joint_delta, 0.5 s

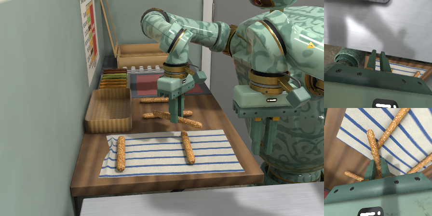R joints 124 8 -93 95 -108 106 -70, 478 30 63, 0 0 -100, 84 55 0, 16. L joints 129 74 -85 121 161 -139 -4, 434 344 122, 0 1 -100, 95 -30 0, 12. Torso joints 155. Base. Camera 810 809 448, -32 -86 -39, -93 36 -2

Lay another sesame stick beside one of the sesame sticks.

R475396506328465531712497 L499500500500499501499500 B500500500
